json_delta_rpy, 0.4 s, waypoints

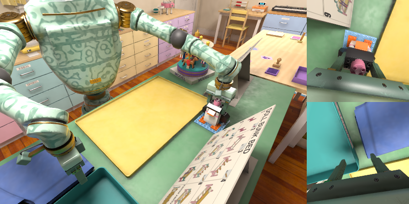R 624 -179 115, -1 1 -100, -97 -23 0, 74. L 607 436 93, 0 -1 -100, -96 -29 1, 64. Base. Camera 982 -99 598, -69 38 -62, 49 87 -1

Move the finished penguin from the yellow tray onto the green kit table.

{"right": {"position": {"x": -0.2, "y": -0.3, "z": 0.1}}, "left": {"position": {"x": 0.7, "y": -1.1, "z": -2.5}, "grip": 0.49}, "base": {"forward": 0.0, "left": 0.1, "turn_left": 0.0}}
